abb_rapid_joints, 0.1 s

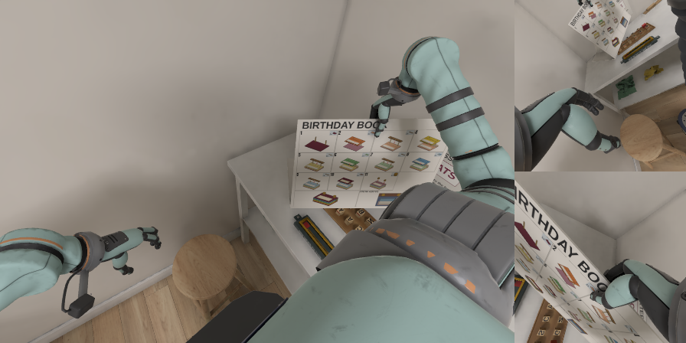R joints -19 60 50 105 114 -138 74, 217 -604 1128, -30 24 -92, 72 -57 -38, 0, tips 13 36 103, 18 46 104, 3 46 105. L joints 59 46 -70 119 79 -61 27, 351 14 1032, 0 0 -100, -27 96 0, 53, tips 13 -7 104, 18 -72 106, 3 -72 105. Torso joints 394. Base. Head -40 49. Camera 58 -53 1523, 49 -42 -76, -64 -77 1
T_ROB_R: MoveAbsJ [-19.3,59.8,49.6,105.4,113.7,-138.4,74.1], vmax, fine, tool0;
T_ROB_R: g_MoveTo 0.0;
T_ROB_R: Set_thumb [12.9,35.8,103.4];
T_ROB_R: Set_index [17.9,46.3,104.2];
T_ROB_R: Set_middle [3.2,46.1,104.7];
T_ROB_L: MoveAbsJ [59.0,45.9,-70.4,118.9,78.7,-60.5,27.1], vmax, fine, tool0;
T_ROB_L: g_MoveTo 52.8;
T_ROB_L: Set_thumb [12.8,-6.7,104.4];
T_ROB_L: Set_index [17.9,-72.4,105.7];
T_ROB_L: Set_middle [3.3,-71.7,105.1];
Set_torso [393.7];
Set_base [0.0,0.0,0.0];
Set_head [-40.0,48.7];

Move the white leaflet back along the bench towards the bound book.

T_ROB_R: MoveAbsJ [-27.8,56.8,57.0,110.1,117.0,-139.8,77.5], vmax, fine, tool0;
T_ROB_R: Set_thumb [13.4,53.2,95.2];
T_ROB_R: Set_index [16.7,36.4,100.3];
T_ROB_R: Set_middle [3.7,39.3,101.3];
T_ROB_L: MoveAbsJ [59.2,46.0,-70.3,119.1,78.9,-60.7,27.2], vmax, fine, tool0;
T_ROB_L: g_MoveTo 53.4;
T_ROB_L: Set_thumb [12.9,-7.0,104.4];
T_ROB_L: Set_index [18.0,-72.4,105.7];
T_ROB_L: Set_middle [3.3,-72.1,105.4];
Set_torso [392.3];
Set_base [0.1,0.1,0.0];
Set_head [-39.9,48.7];
